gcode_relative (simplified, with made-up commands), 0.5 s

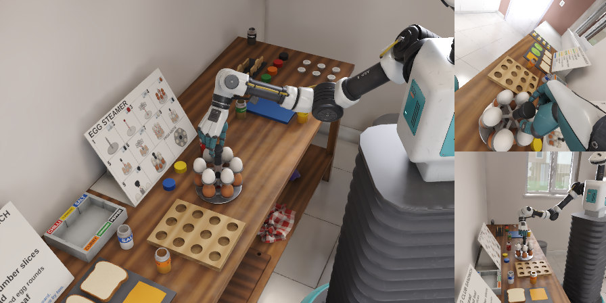R 528 -305 182, 0 1 -100, 52 86 1, 27, tips 15 18 124, 16 76 125, 6 44 74, -10 40 66, -21 40 59. Base. Camera 540 918 1268, -3 -74 -67, -100 5 -1

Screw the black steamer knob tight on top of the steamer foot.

G91 G1 X-0.1 Y0.1 Z0.4 A0.0 B0.0 C0.0 S4.7
M100 (thumb) 1.2 14.8 -2.3
M100 (index) 0.8 -15.8 -2.6
M100 (middle) 0.1 0.0 -2.6
M100 (ring) 0.1 0.5 -2.1
M100 (little) 0.6 0.0 -1.5
